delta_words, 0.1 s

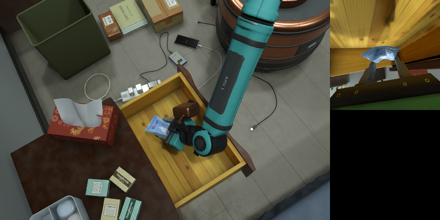R -107 990 325, -72 57 40, -49 0 -87, 53. Camera 1537, -9 93 37, 100 10 0

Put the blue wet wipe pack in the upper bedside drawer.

R down 65 away 1 cw 1 close 1
